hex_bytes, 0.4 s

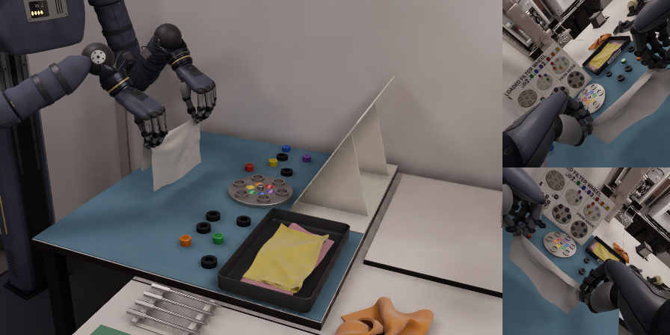R -227 502 1254, 4 100 6, 95 -2 -30, 0, tips 15 42 123, 21 56 125, 4 56 124, -12 51 121, -27 54 109. L -136 500 1418, 2 100 -3, -80 3 60, 0, tips 15 -42 122, 21 -55 125, 4 -53 124, -12 -50 122, -28 -53 109. Base. Camera 670, 1 41 91, 100 -2 0

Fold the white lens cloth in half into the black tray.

73885A7BB8078017D0FFF8008008008008008008008008008008008008008008008A87717D47EF7FF7D1FFF800800800800800800800800800800800800800800800800800800
